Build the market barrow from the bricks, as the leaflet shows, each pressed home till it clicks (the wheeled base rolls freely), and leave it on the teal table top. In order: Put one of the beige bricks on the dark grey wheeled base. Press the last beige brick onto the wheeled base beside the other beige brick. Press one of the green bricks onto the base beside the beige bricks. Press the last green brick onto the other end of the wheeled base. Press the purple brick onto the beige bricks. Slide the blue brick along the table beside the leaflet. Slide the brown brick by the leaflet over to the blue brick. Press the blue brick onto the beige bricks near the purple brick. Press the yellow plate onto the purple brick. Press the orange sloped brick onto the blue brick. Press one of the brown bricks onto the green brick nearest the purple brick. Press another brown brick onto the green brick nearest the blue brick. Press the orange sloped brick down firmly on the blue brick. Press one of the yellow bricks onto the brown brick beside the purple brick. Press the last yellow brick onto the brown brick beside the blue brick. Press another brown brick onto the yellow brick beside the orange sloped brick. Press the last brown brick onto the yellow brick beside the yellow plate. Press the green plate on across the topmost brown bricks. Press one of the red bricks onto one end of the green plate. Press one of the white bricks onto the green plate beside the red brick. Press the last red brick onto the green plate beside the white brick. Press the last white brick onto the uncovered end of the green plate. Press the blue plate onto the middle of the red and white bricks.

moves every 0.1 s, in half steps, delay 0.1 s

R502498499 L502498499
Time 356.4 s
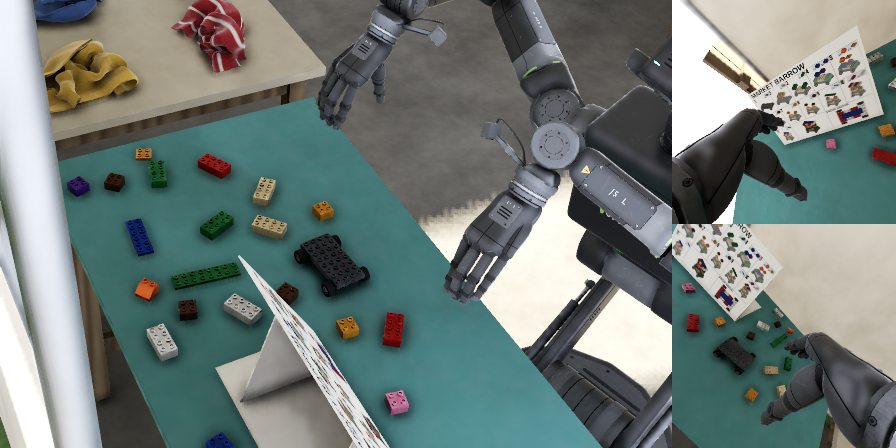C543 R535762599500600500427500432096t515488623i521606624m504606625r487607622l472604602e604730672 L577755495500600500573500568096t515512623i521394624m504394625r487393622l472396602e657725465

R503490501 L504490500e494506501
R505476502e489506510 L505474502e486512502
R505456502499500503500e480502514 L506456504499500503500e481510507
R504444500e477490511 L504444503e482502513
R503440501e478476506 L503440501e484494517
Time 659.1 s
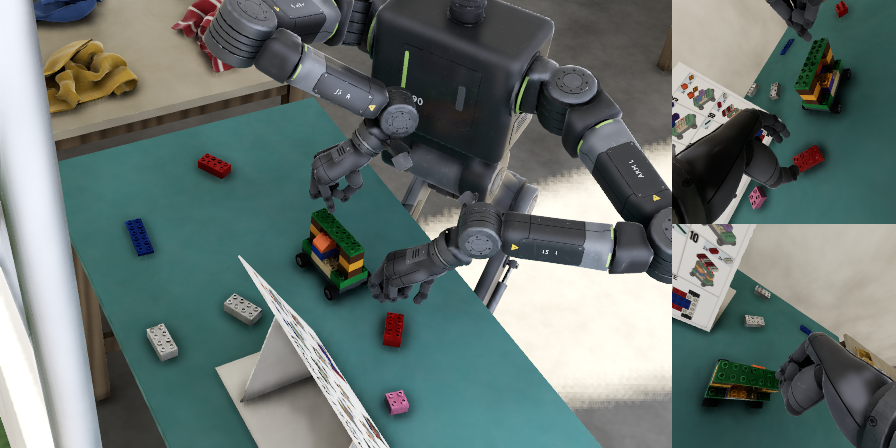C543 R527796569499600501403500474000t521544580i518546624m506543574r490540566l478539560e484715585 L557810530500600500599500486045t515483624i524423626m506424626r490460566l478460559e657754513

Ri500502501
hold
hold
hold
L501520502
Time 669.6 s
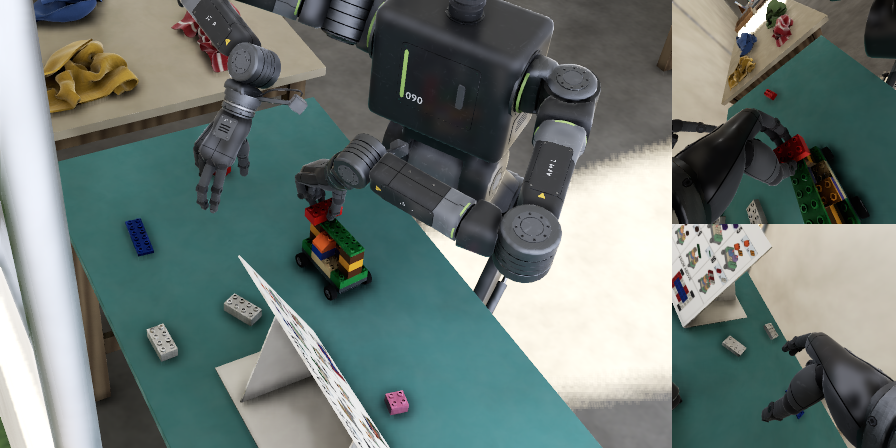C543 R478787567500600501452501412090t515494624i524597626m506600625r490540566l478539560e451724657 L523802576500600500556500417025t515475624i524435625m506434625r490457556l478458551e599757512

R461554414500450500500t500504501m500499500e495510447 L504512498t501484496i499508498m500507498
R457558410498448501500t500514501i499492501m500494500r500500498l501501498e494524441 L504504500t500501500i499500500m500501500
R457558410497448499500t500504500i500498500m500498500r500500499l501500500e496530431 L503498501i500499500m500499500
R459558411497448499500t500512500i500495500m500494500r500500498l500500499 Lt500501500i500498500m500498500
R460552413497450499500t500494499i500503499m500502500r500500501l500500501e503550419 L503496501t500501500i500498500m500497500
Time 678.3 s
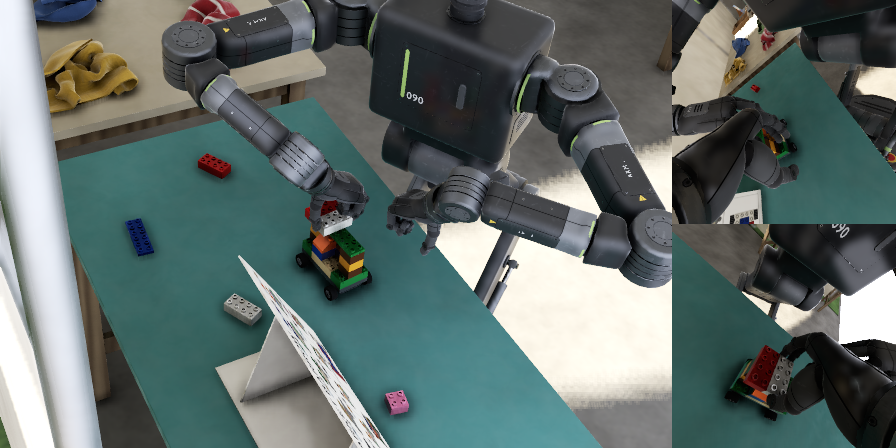C543 R527802569500600500583500555058t516510624i524583625m506583625r490543556l478542551e459745609 L563797554500600500556500417044t515483624i523424626m507423625r490460566l479460559e647753510

R497518504t502533493 L520498533
R497518504t502534493m500484497 L527498547
R497516504t501526496i499487499m500488498 L529498551
R499508503t500509500i500496500m500496500 L526498545
R501498502t500499500i500501500m500501500 L522498536
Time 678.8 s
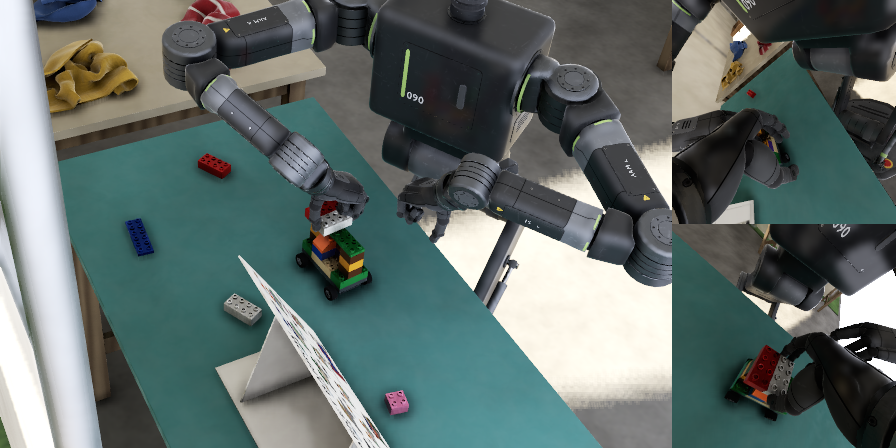C543 R527802569500600500583500555058t515510624i523582625m506583625r490543556l478542551e459745609 L569797563500600500556500417044t515483624i523424626m507423625r490460566l479460559e650753511

Rt500499500i500502500 L512498521
R501498502t500499500i500502500m500502500
R501496502t500499500i500502500m500502500
R501492502t500495500i500505500m500506500r500499501l500499501
R501478502t500493500i500507500m500507500r500500503l500500503
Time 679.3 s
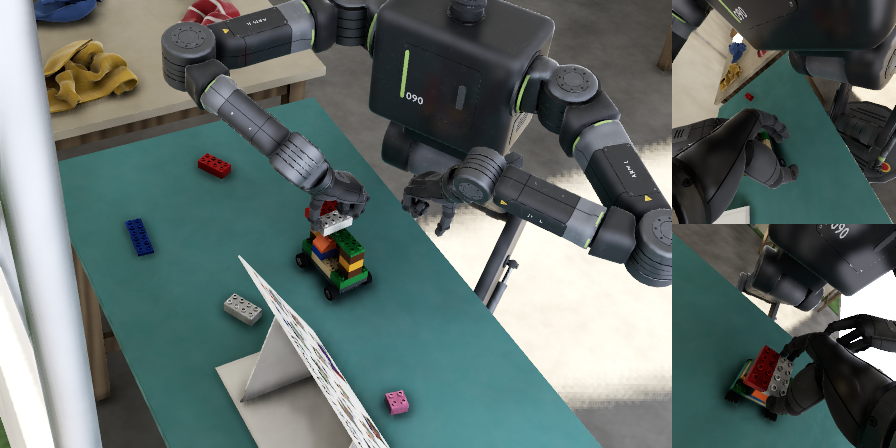C543 R528802569500600501583500555063t515507624i524585625m506585625r490543556l478542551e459745609 L571797566500600500556500417044t515483624i523424626m507423625r490460566l479460559e651754511

R498462505t500498500i500502500m500502500r500499504l500499504
R482444522500510500500t500497500i500503500m500503500e482468535
R463440542500520500500t500499500r500497504l501497504e465466575
R441466566500532500500r500498504l501498503e458482611
R431500582500538500500l501499503e457502642 L500498504
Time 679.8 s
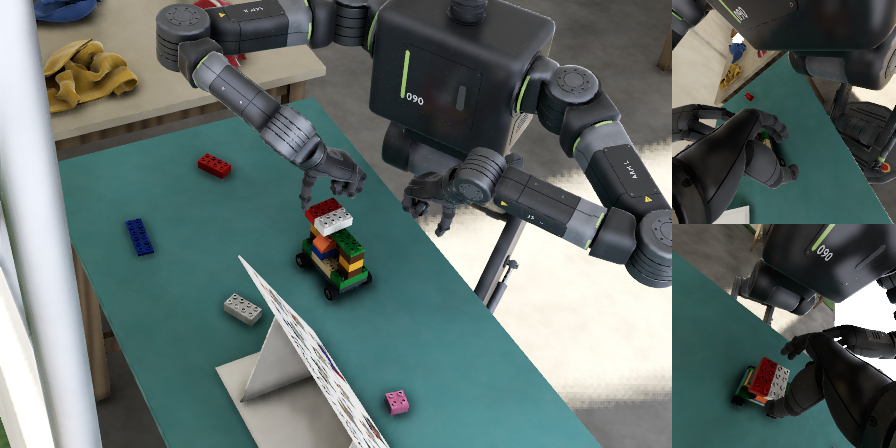C543 R524792573500600501587500550076t515501624i524592625m506592625r490541561l478540556e455740615 L571797566500600500556500417044t515483624i523424626m507423625r490460566l479460559e651754511

R422526588500542500500r500500502e469512661 Le502496499
R423536590500542500500r500500502e485518667
R426540586500540500500l500500501e501514664
R428542586500540500500
R425542585500540500500
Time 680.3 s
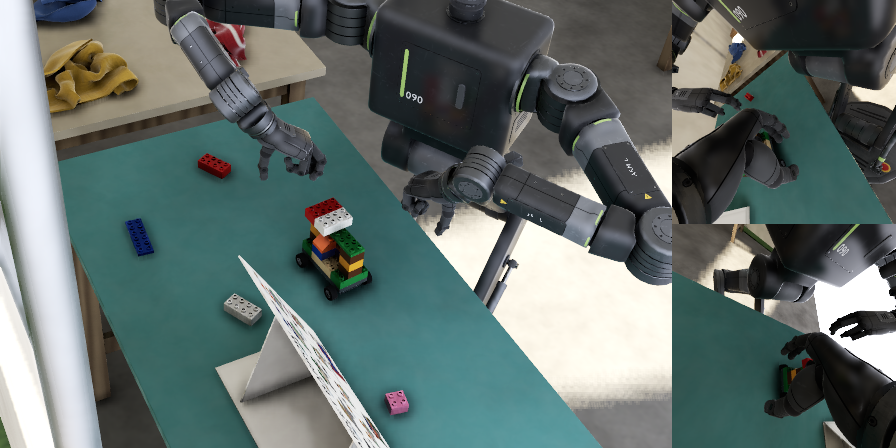C543 R504799596500600500599500514077t515501624i524592625m506593625r490540565l478539559e449742654 L571797567500600500556500417044t515483624i523424626m507423625r490460566l479460559e651753511

R425542585500540500500
R425542585503540501500
R425542585503540501500
R425542585501542502500
R426540582500540500500
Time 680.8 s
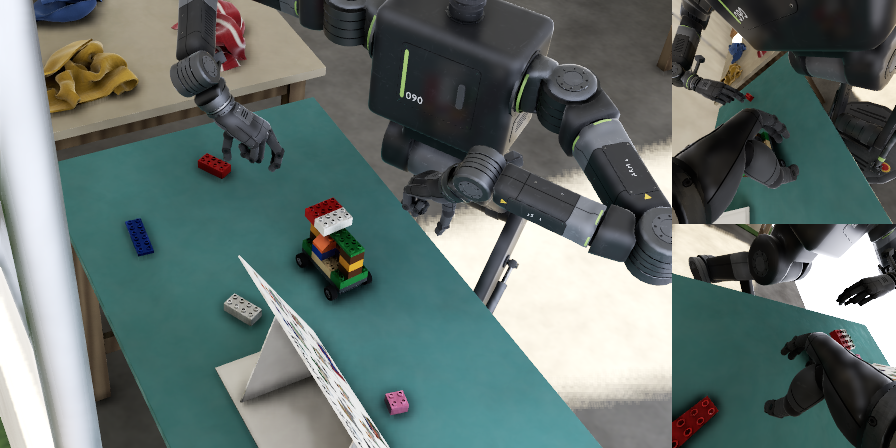C543 R485810618500600500598500478077t515501624i524592625m506593625r490540566l478539560e461742690 L571797567500600500556500417044t515483624i523424626m507423625r490460566l479460559e651753511

R431538578500538500500e559490572
R436536570501534502500e550496554
R446530559501530502500
R460522546501522502500
R477512526501512502500
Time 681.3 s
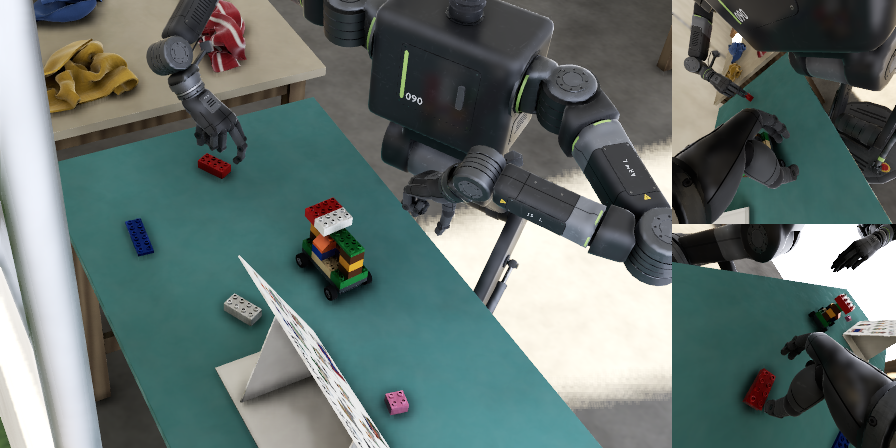C543 R469819636500600500587499450077t515501624i524592625m506593625r490540566l478539560e475740707 L571797567500600500556500417044t515483624i523424626m507423625r490460566l479460559e651754511

hold
hold
hold
hold
hold
R501498493 L500500496
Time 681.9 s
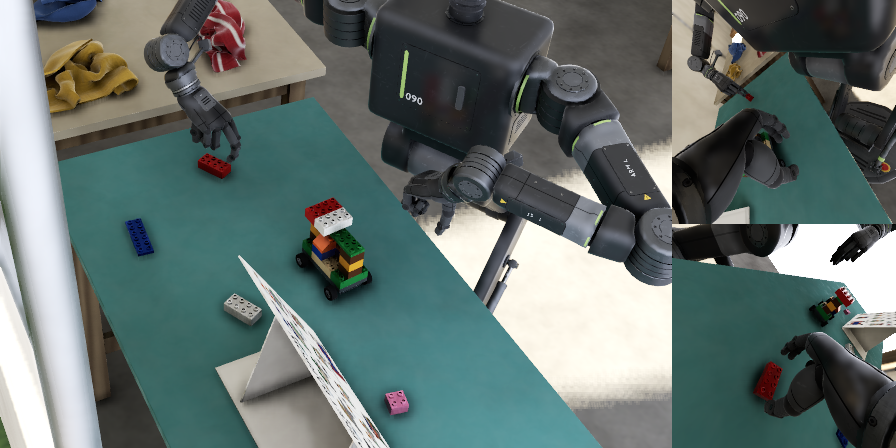C543 R467820638500600500585500447077t515501624i524592625m506593625r490540566l478539560e477739709 L571797567500600500556500417044t515483624i523424626m507423625r490460566l479460559e651754511

hold
hold
hold
R501514497500502500500
R501530497
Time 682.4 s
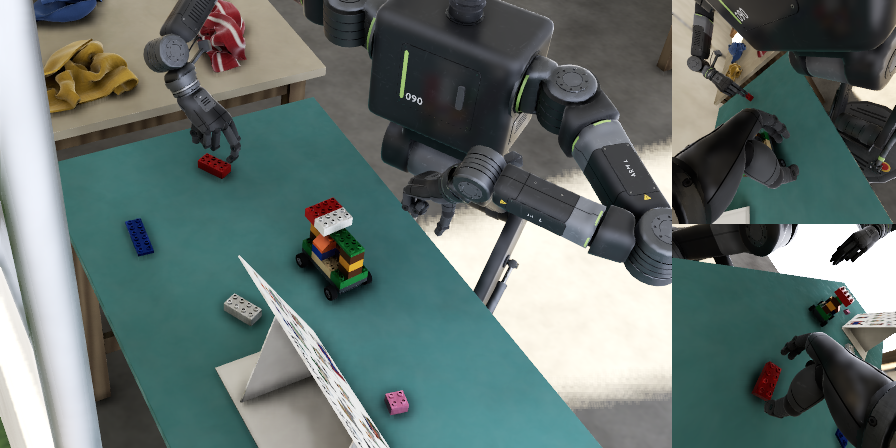C543 R467820637500600500585500447077t515501624i524592625m506593625r490540566l478539560e476739708 L570797567500600500556500417044t515483624i523424626m507423625r490460566l479460559e651754511

R501540497
R499540498 L501500497
R502532499
R502522499
R502510499
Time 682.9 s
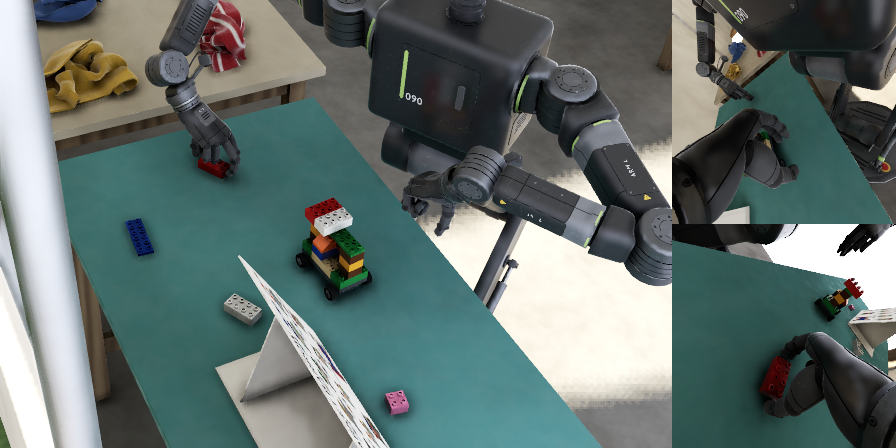C543 R467829637500600500585500447077t515501624i524592625m506593625r490540566l478539560e473740705 L570797567500600500556500417044t515483624i523424626m507423625r490460566l479460559e651754511

hold
hold
R501498497t500504500i500497500m500497500
Rt500506500i500495500m500495500
Rt500506500i500495500m500495500
Rt500506500i500495500m500495500
